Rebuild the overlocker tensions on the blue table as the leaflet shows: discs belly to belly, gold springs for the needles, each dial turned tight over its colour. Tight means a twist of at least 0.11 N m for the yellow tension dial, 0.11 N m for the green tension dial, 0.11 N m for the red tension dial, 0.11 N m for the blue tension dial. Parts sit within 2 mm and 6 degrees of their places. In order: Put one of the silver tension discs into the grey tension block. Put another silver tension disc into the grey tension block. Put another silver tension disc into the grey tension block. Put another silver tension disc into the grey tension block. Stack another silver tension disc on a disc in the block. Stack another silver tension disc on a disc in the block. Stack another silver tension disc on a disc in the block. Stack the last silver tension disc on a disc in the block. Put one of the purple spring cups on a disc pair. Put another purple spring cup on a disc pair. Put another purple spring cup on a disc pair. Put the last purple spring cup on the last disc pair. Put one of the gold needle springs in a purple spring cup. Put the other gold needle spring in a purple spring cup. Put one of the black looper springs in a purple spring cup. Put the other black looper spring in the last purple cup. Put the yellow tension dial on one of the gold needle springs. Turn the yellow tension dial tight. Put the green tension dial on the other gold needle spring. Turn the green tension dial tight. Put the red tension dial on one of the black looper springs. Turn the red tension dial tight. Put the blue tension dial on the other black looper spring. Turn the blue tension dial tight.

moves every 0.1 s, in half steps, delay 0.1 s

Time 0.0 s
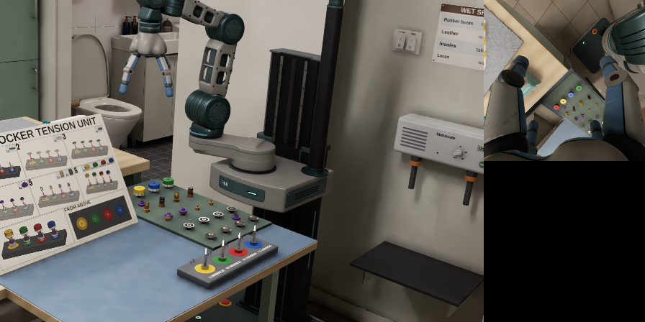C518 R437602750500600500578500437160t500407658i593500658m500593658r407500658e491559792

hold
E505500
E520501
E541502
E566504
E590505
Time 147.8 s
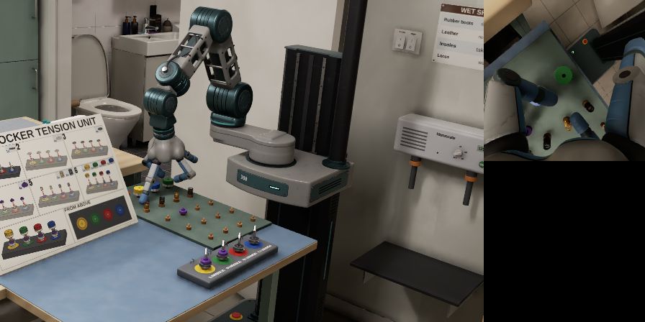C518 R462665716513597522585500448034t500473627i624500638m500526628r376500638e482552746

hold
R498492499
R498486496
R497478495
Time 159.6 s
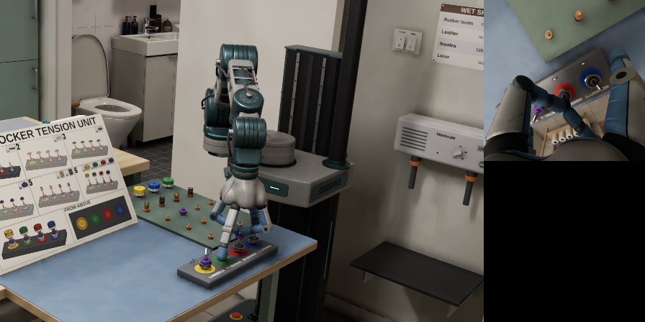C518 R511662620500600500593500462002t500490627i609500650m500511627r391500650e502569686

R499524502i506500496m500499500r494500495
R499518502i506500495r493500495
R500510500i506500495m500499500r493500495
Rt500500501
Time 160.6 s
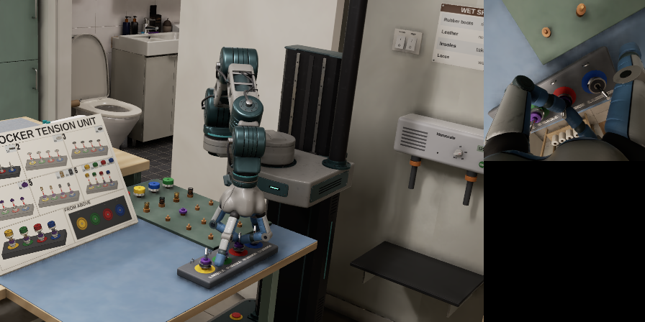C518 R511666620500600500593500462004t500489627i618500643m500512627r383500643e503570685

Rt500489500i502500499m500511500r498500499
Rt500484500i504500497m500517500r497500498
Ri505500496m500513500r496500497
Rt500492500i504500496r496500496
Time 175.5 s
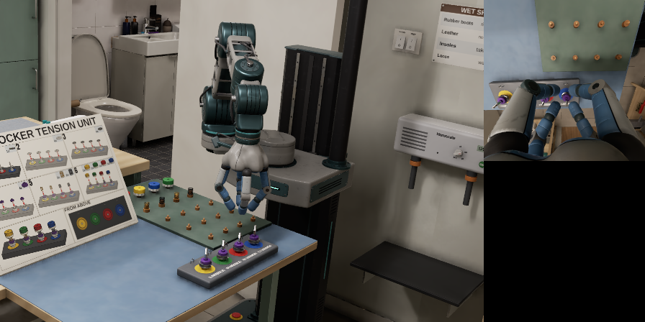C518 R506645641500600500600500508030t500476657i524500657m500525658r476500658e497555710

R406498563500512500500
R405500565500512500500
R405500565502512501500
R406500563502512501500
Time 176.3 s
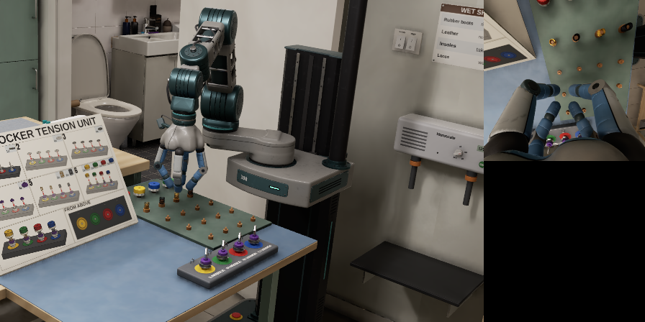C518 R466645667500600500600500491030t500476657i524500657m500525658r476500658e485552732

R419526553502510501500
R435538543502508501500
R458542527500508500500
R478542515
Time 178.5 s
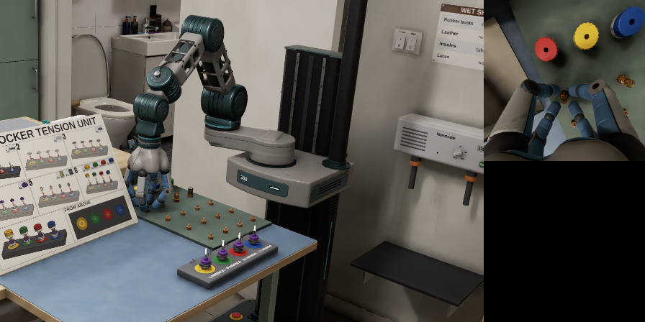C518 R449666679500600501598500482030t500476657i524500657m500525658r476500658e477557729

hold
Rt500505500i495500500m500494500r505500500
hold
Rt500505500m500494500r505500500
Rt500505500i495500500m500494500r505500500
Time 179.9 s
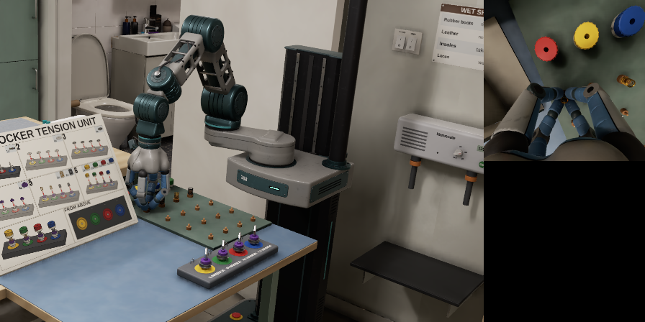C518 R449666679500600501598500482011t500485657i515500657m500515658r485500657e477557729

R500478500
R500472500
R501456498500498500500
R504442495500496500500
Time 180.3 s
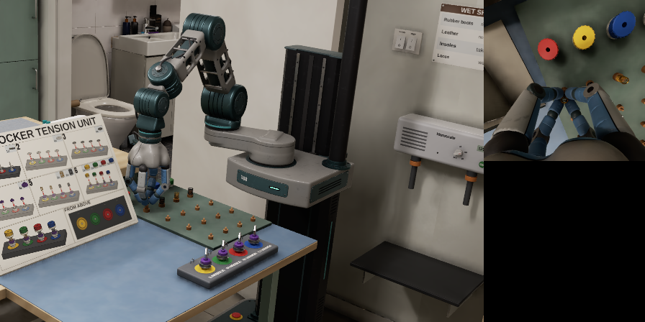C518 R449660679500600500598500482011t500485657i515500657m500515658r485500657e478555732

R507430485500494500500
R514430473500494500500
R523452452500492500500
R535476433501492498500e504510463
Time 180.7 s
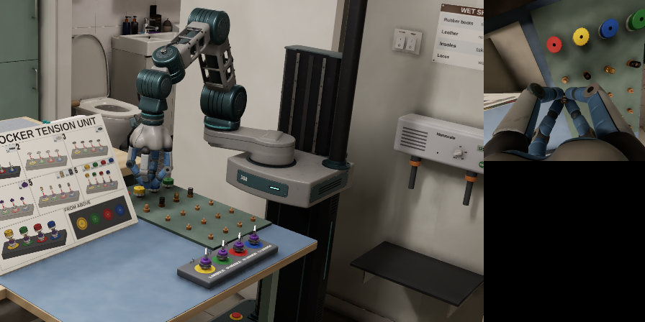C518 R451646675499600500599501486011t500485657i515500657m500515658r485500657e481552733

R542494416501492498500e501522442
R547500407500490500500
R550502402500490500500
R550500402500490500500
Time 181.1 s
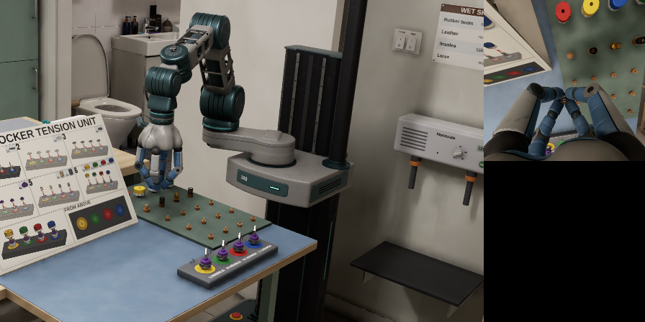C518 R460645657500600500600500493011t500485657i515500657m500515658r485500657e482556719

R549500403500490500500
R547500402498492499500
R549502401497492500500
R549502401499490502500
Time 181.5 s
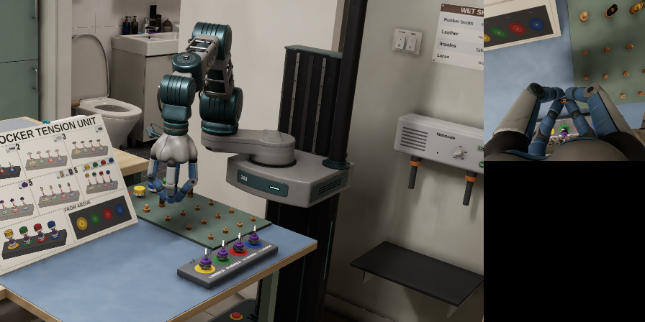C518 R471645637500600501600500499011t500485657i515500657m500515658r485500657e485561702

R550500402500490500500
R550500402500490500500
R547502402497490500500
R548504405497490500500
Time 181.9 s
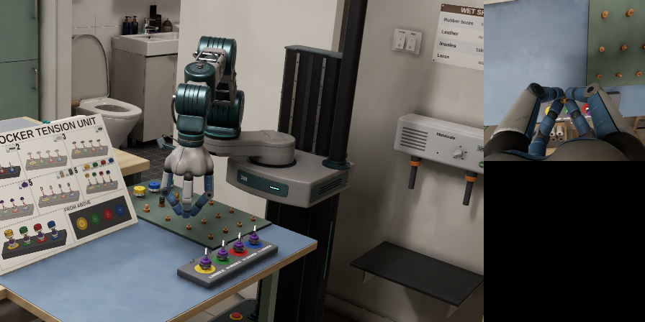C518 R481645616500600501600500507011t500485657i515500657m500515658r485500657e491568684

R543508414499492502500e530548427
R537510428499494502500
R527512444499494502500
R520516459
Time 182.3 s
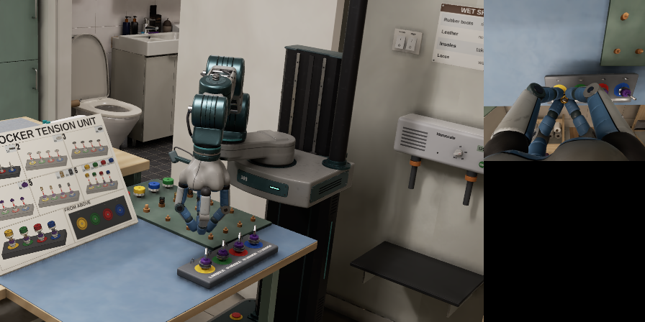C518 R490646600500600501599500512011t500485657i515500657m500515658r485500657e497577670

R512518476498498499500
R506516489
R500512497
R500510500i493500496
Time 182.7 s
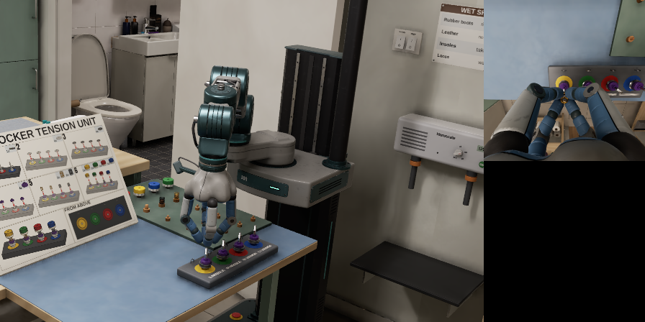C518 R492650595500600500599500514011t500485657i515500657m500515658r485500657e498580666

hold
hold
hold
hold
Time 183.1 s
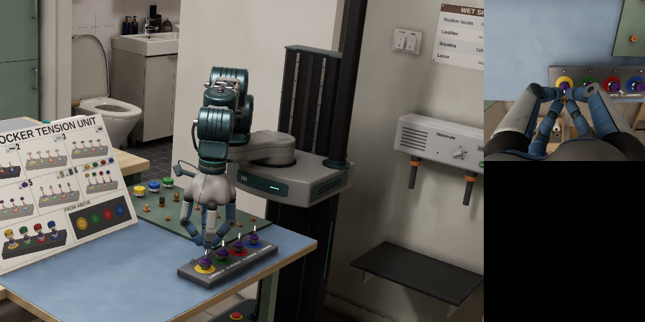C518 R492651595500600500599500514011t500485657i515500657m500515658r485500657e498580667

R500500500
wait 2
R500502500
R500506500
R500514500
R500524500
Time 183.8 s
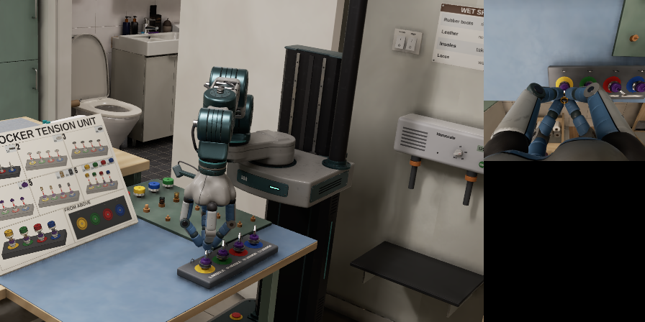C518 R492652595500600500599500514011t500485657i515500657m500515658r485500657e498581666

R500530500
R502530501
R502524501499500502500
R500516500
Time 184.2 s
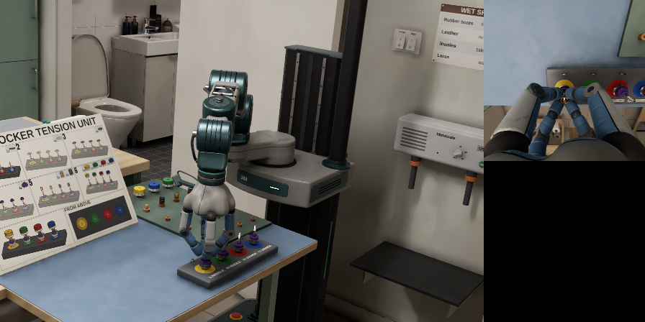C518 R492658595500600500599500514011t500485657i515500657m500515658r485500657e498582666

R500508500
hold
R500500500
hold
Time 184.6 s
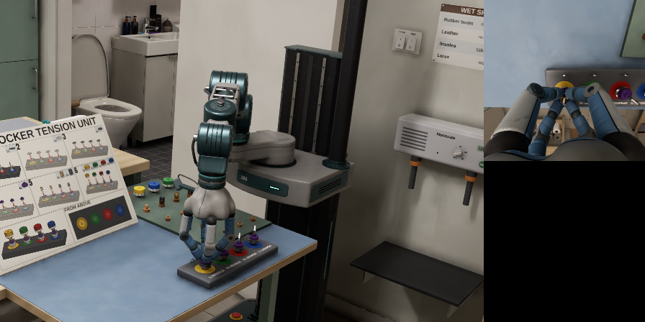C518 R492659595500600500599500514011t500485657i515500657m500515658r485500657e498583666

hold
Rt500502499i497500499m500496498r504500499
Rt500499500i499500500m500499500r499500500
Rt500498500i502500500m500502500r498500500
Rt500496500i504500500m500504500r496500500
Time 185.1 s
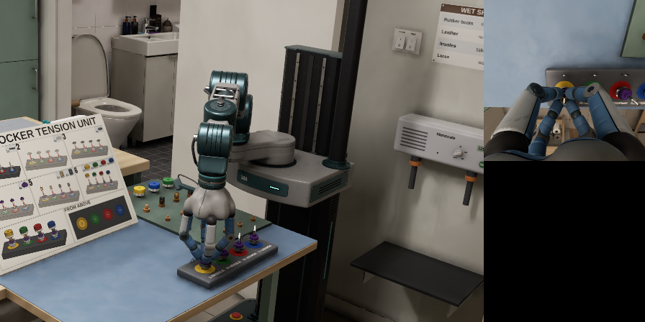C518 R492659595500600500599500514013t500483658i516500657m500515658r484500658e498583666

Rt500492500i509500500m500510500r492500500
Rt500493500m500508500r493500500
Rt500496500i504500500
Ri501500500
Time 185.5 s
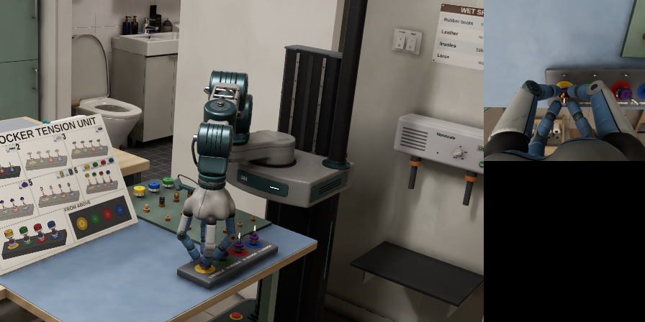C518 R492659595500600500599500514028t500476657i524500657m500523658r477500658e498583666

R500494500m500500499
R500482500
R499466502
R500450503
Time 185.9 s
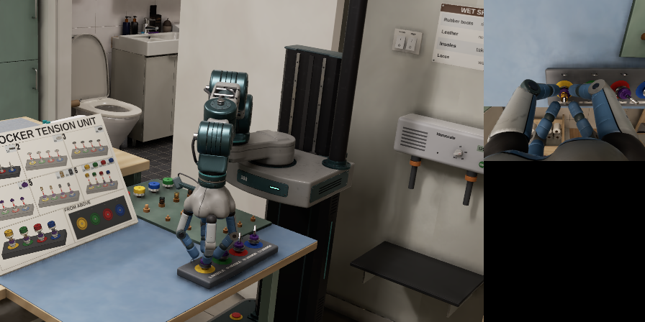C518 R492657595500600500599500514029t500476657i524500657m500524657r476500658e498581667

R498448519
R491454544
R483466573
R476478594
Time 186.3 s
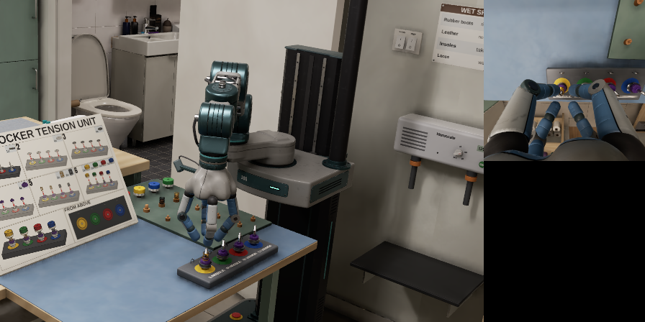C518 R491647601499600500599501514029t500476657i524500657m500524657r476500658e496573675

R476488604e474456597
R477494609
R475498611
R477498609
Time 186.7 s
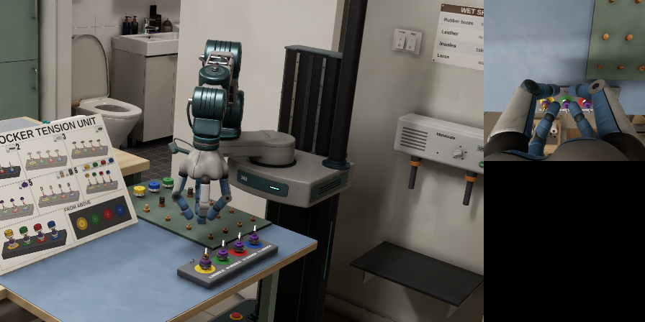C518 R486645623499600499599501514029t500476657i524500657m500524657r476500658e491563696

R475500608
R475500608
R475500611501498498500
R477498609
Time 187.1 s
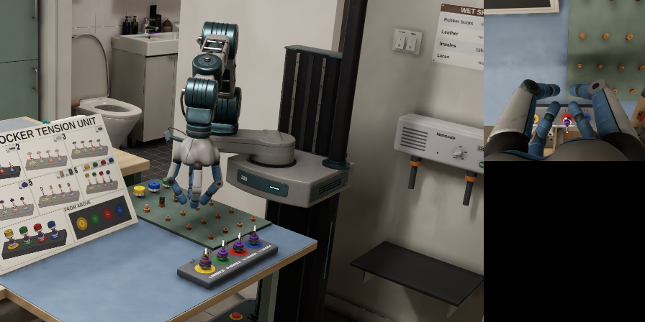C518 R480645645499600499599501514029t500476657i524500657m500524657r476500658e489555716

R477498609
R475500608503500500500
R475500608
R475500608
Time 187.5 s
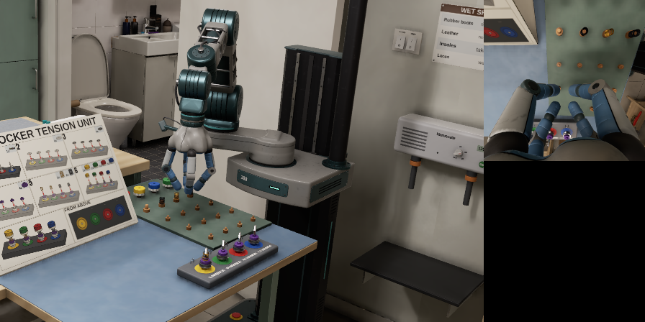C518 R475645668500600499599501514029t500476657i524500657m500524657r476500658e489550735

R475504608
R476510607
R478520598
R482532580
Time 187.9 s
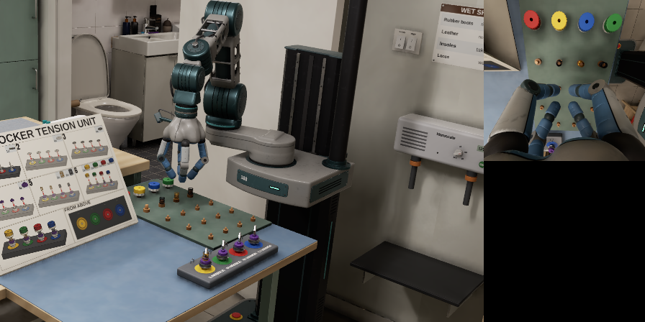C518 R470646690500600499599501514029t500476657i524500657m500524657r476500658e491547752

R487542558
R491544534
R496538515
R499528504
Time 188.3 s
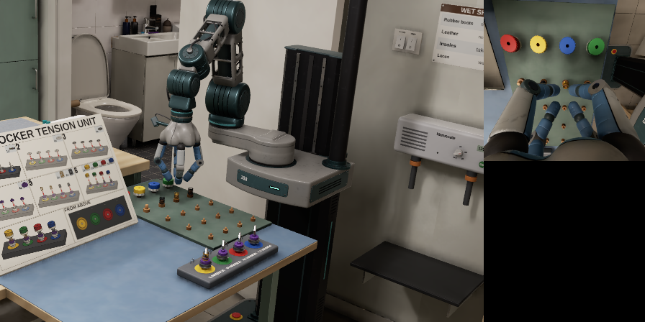C518 R467655701500600500599500515029t500476657i524500657m500524657r476500658e491547754

R500518500
R500512500
hold
R500502500
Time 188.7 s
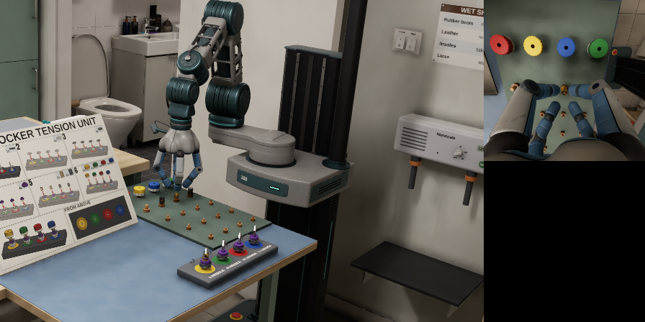C518 R467659701500600500599500514029t500476657i524500657m500524657r476500658e490547752

hold
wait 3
R500510500
R500520500e496510489
R501526498e496512486
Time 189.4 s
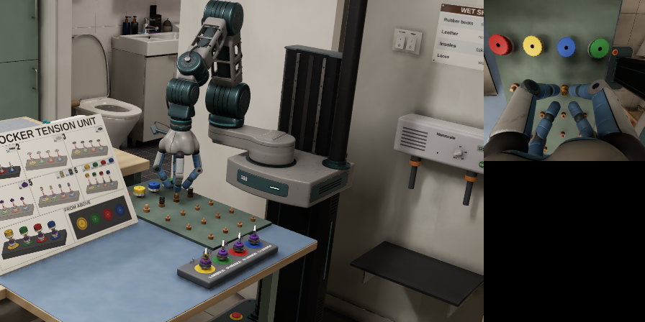C518 R467660701500600500599500514029t500476657i524500657m500524657r476500658e490548751

R501526498
R500524500
R498518499
hold
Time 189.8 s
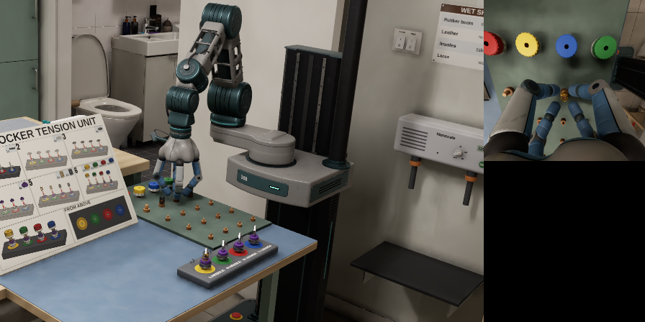C518 R467665701500600500599500514029t500476657i524500657m500524657r476500658e488550748

hold
hold
Rt500505500i495500500m500496500r505500500
hold
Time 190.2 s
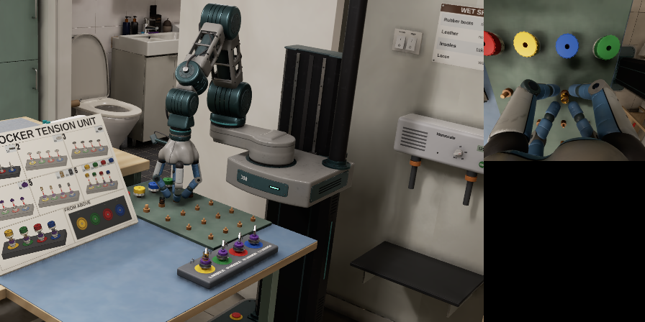C518 R467666701500600500599500514028t500477658i523500657m500523657r476500658e488550748

Rt500505500m500496500r505500500
Rt500505500i495500500m500496500r506500500
Rt500505500i495500500m500496500r506500500
Rt500505500i495500500m500496500r506500500
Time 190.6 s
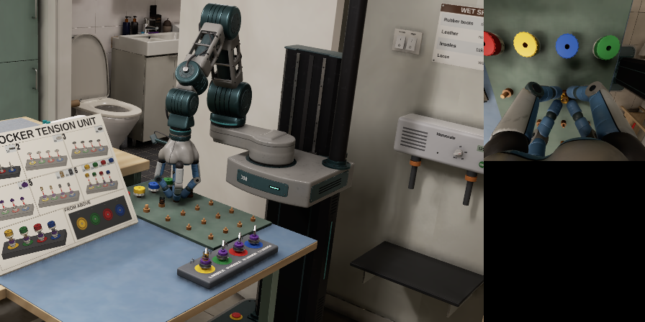C518 R467666701500600500599500514016t500484658i517500657m500518657r483500658e488550748

Rt500505500i495500500m500496500r506500500
Rt500501500i500500499m500498500r501500499
Rt500503498i495500497m500496498r506500497
Rt500505496i491500495m500492495r510500494
R500498500m500493496r509500495
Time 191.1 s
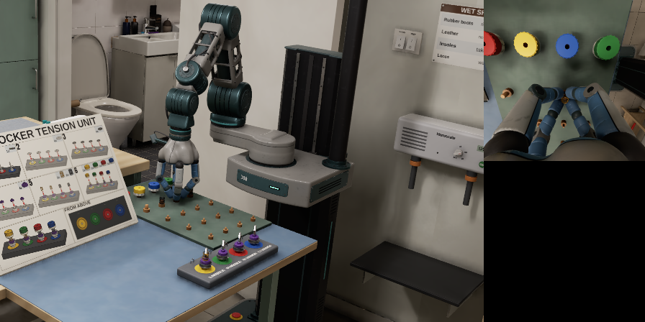C518 R467666701500600500599500514012t500486658i516500657m500517658r485500658e488550748

R500490500t500505498
R500482500
R500476500
R501466498
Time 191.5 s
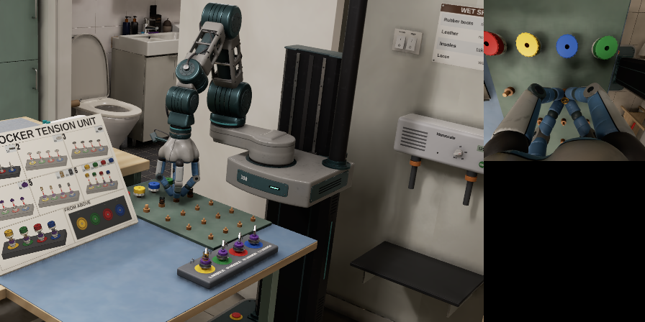C518 R467663701500600500599500514011t500486657i515500657m500516657r486500657e489549750

R502450494
R507438478
R515436456
R524446432
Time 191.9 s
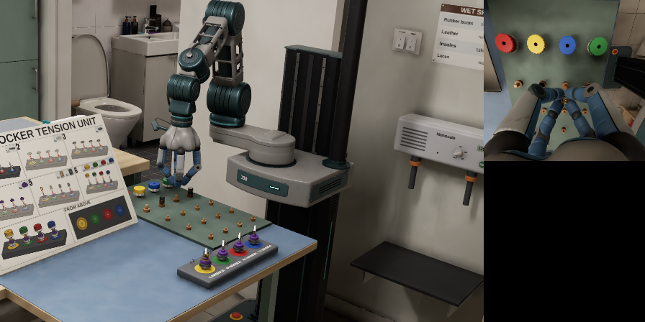C518 R468652698499600500599501514011t500486657i515500657m500516657r486500657e492547753

R530462414
R535478402
R537490396
R537498396
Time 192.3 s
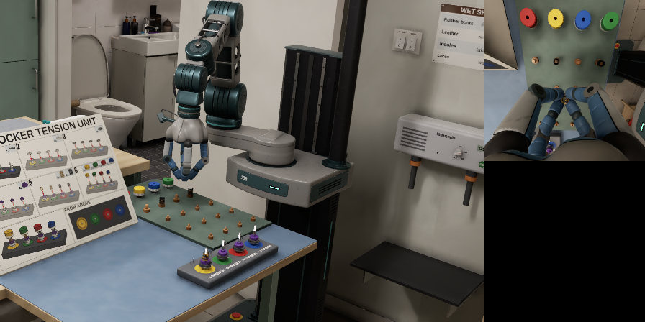C518 R475645680500600500599500514011t500486657i515500657m500516657r486500657e490548741

R537500396
R537500396e499524415
R538500398e503528416
R537500399e506532415
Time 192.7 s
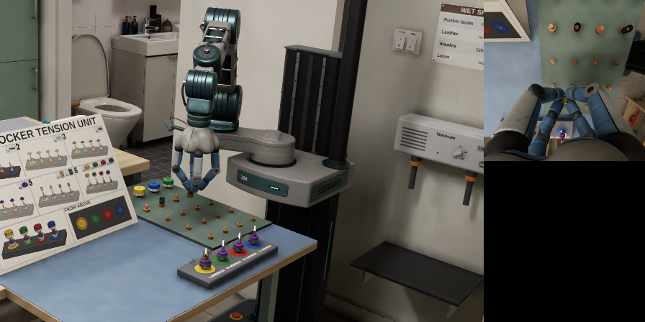C518 R483645659500600501599500514011t500486657i515500657m500516657r486500657e490553722

R536500398
R536502398
R537502396
R537502399
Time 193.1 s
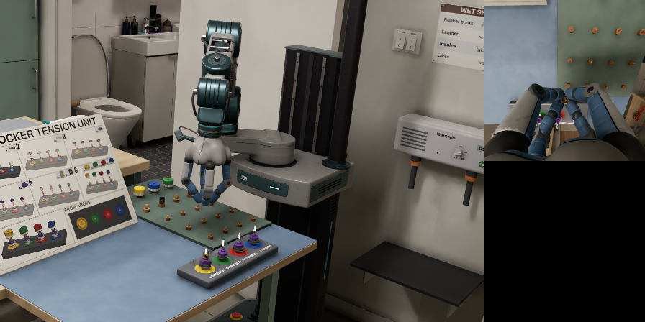C518 R491645637500600501599500514011t500486657i515500657m500516657r486500657e493560703

R537502399
R534504407
R529508416
R522512433
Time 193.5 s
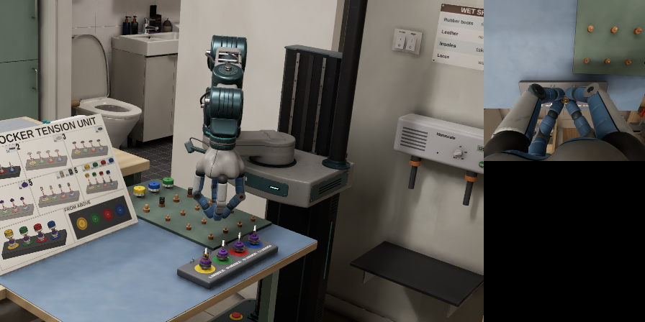C518 R498646617500600501599500514011t500486657i515500657m500516657r486500657e497567686

R517514450
R512516469
R505516484
R501514496
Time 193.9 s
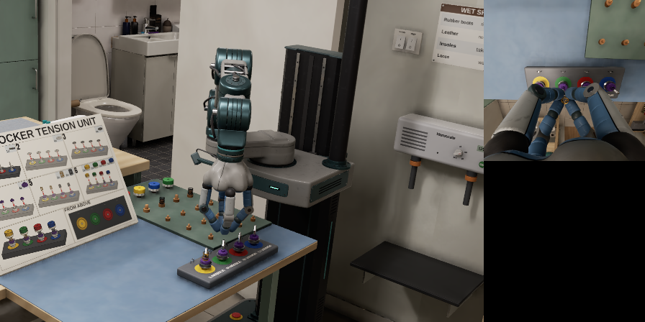C518 R502649608500600501599500514011t500486657i515500657m500516657r486500657e500571678

R500512500
hold
R500502500
hold
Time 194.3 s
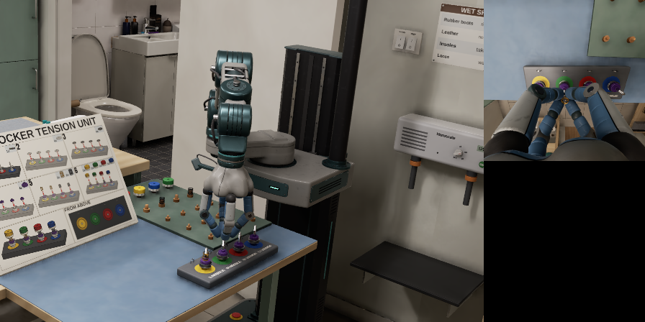C518 R502651607500600500599500514011t500486657i515500657m500516657r486500657e500572678

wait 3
R497502500500502500500
R497506500
R497514500
R500524500
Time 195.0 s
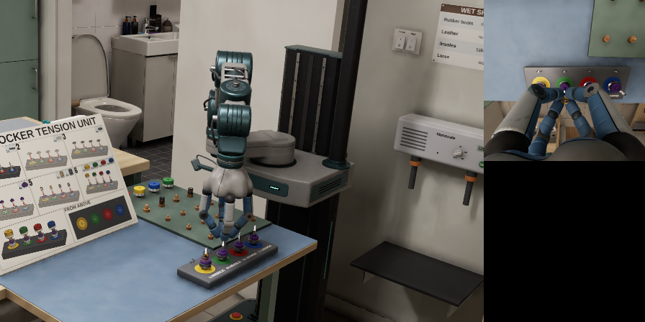C518 R501652607500600500599500514011t500486657i515500657m500516657r486500657e500572678

R500530500
R500532500
R500524500
R500516500e498512499
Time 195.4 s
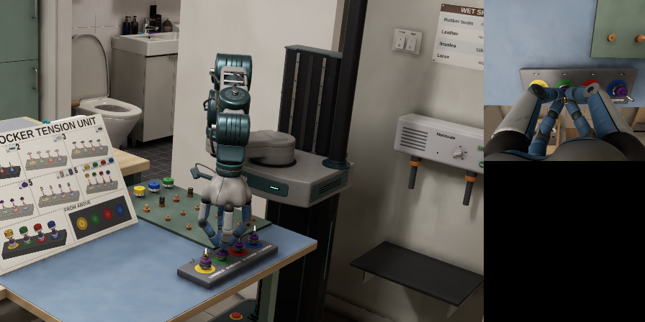C518 R501658607500600500599500514011t500486657i515500657m500516657r486500657e500574677

R502508501t500505497i492500497m501493497r507500497
hold
R500500500
hold
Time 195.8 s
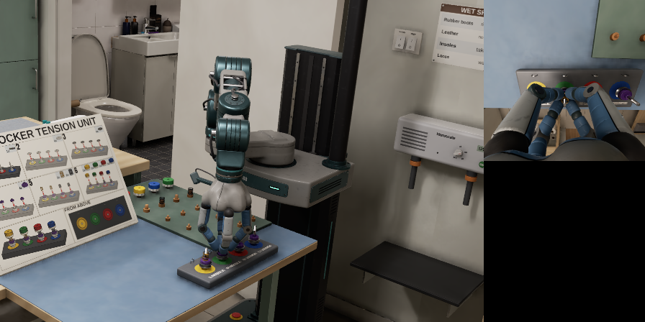C518 R501659607500600500599500514011t500486657i515500657m500516657r485500658e499575677

hold
Rt500504498i493500497m501494497
Rt500502500i497500499m500497499r503500499
Rt500499500i501500500m500501500r499500500
Rt500497500i503500500m500503500r497500500
Rt500496500i505500500m500505500r495500500
Rt500491500i508500500m500509500r491500500
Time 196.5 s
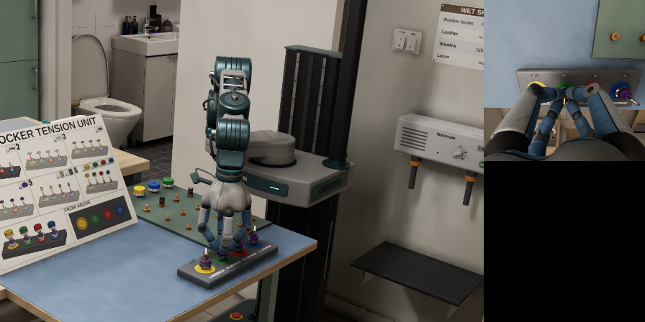C518 R501659607500600500599500514015t500484657i517500658m500518657r483500658e499575677

Rt500493500m500505500r493500500
Ri504500500
hold
R500492500
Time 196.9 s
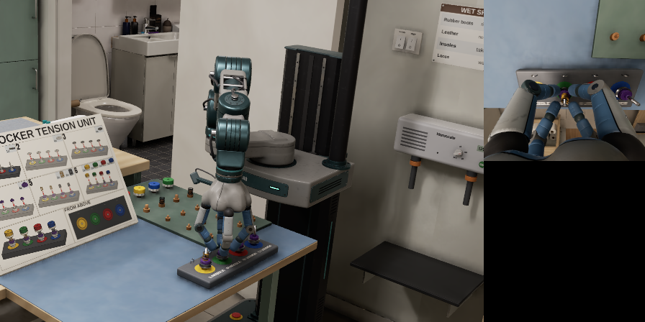C518 R501659607500600500599500514029t500477657i524500658m500524657r476500658e499575677

R500480500
R499464502
R498450503
R491448518
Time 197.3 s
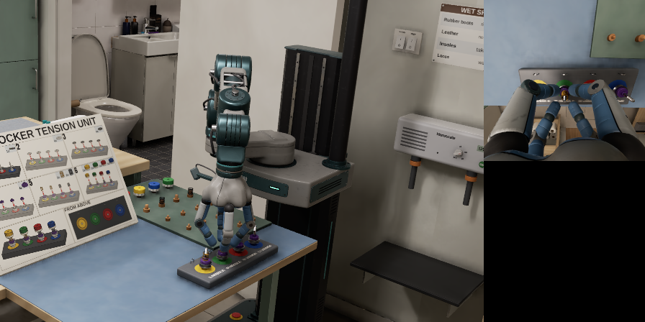C518 R501654608500600500599500514029t500476657i524500658m500524657r476500658e499572678

R480456541
R465468567
R455480585
R452490595
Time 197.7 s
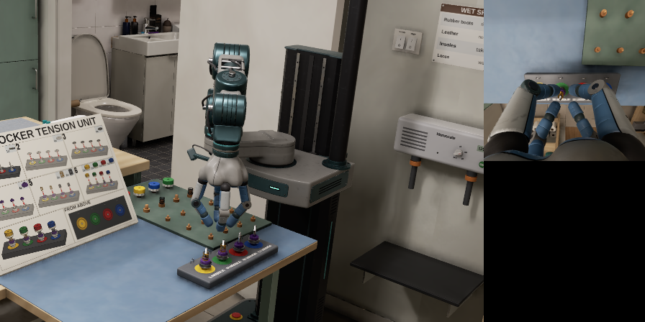C518 R496646617499600500599501513029t500476657i524500658m500524657r476500658e495565691

R453494598
R452498595
R451500597e479476581
R451500597e482478583
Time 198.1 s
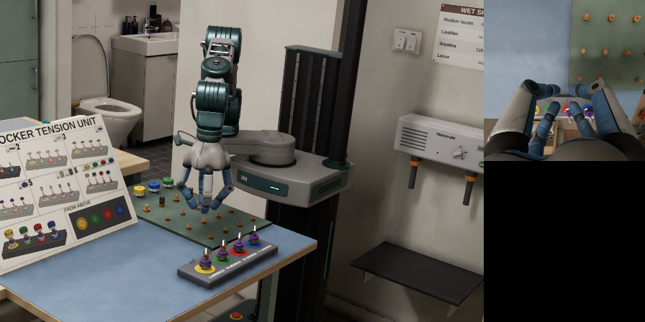C518 R486645637500600499599501514029t500476657i524500658m500524657r476500658e490558709

R451498597e485478583
R451498597e487480580
R451500597
R451500597
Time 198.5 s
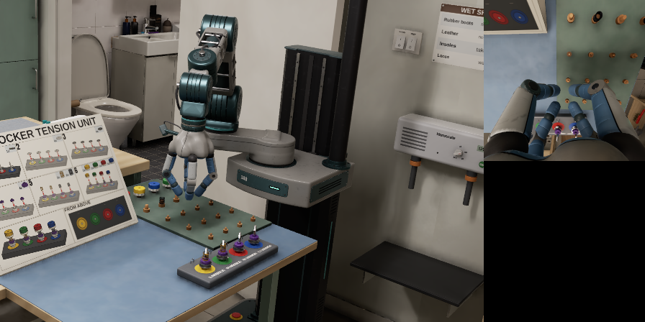C518 R475645658500600499599500514029t500476657i524500658m500524657r476500658e488553726

R451502597
R452508595
R452514592
R459526580
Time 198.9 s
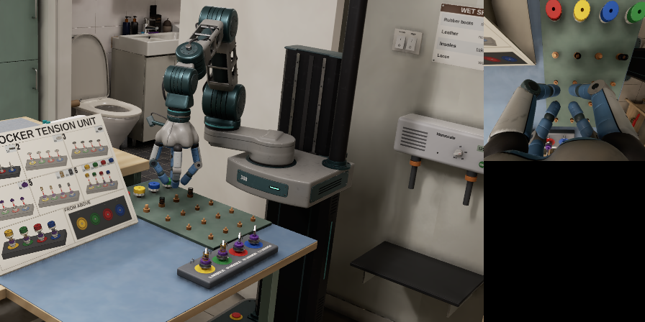C518 R465646677500600499599500514029t500476657i524500658m500524657r476500658e487550741

R466536565
R478542544
R488540524
R495534509500498500500
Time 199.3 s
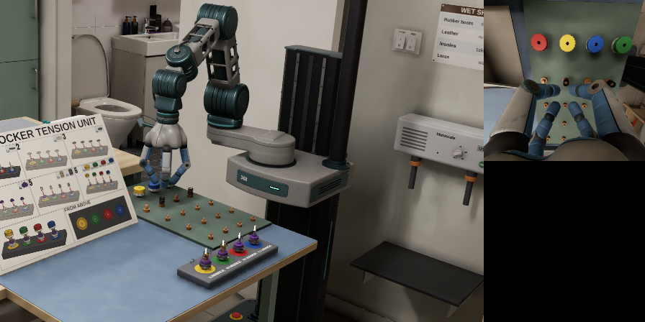C518 R458653689500600500599500514029t500476657i524500658m500524657r476500658e485550744

R499524502
R500516500
R500510500
hold
